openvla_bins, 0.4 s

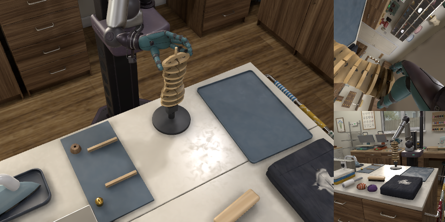R 25 -168 1158, 52 66 -54, 85 -48 23, 96, tips 15 -9 124, 21 104 125, 4 104 126, -12 102 121, -28 101 104. Base. Camera 1950, 1 -66 -75

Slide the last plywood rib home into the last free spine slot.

127 128 127 129 128 127 255 128 128 128 128 128 128 128 128 128 128 128 128 128 128 128 128 128 128
